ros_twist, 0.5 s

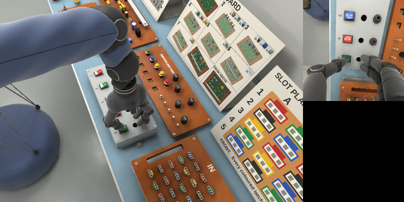R 543 -685 81, 0 1 -100, 100 -9 0, 38, tips 0 -31 177, 15 29 178, -15 30 178. Base. Camera 393 -1055 779, 30 48 -83, 85 -52 1

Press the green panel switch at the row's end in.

twist: {linear: {x: 0.006, y: 0.000, z: -0.029}, angular: {x: 0.00, y: 0.00, z: 0.00}}
gripper: {position: 0.038}
thumb: {thumb_x: 0.000, thumb_y: 0.000, thumb_z: 0.000}
index: {index_x: 0.000, index_y: 0.000, index_z: 0.000}
middle: {middle_x: 0.000, middle_y: 0.000, middle_z: 0.000}
cmd_vel: {linear: {x: 0.000, y: 0.000}, angular: {z: 0.000}}
